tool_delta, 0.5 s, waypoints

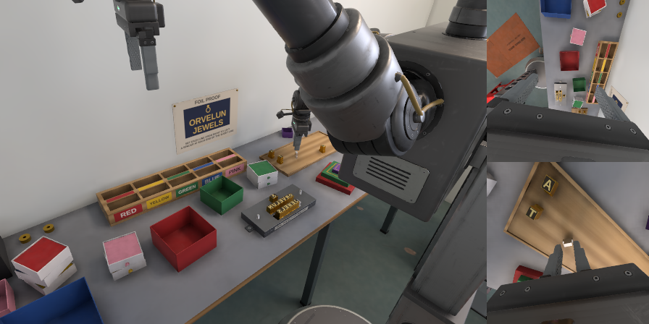R 254 637 1098, 0 100 0, -3 0 100, 22. L -177 177 552, 0 100 0, -49 0 87, 110. Base. Camera 703, 2 55 83, 100 -4 0

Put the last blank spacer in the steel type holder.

R500498530500500502500 L501500501500500500500 B500500500
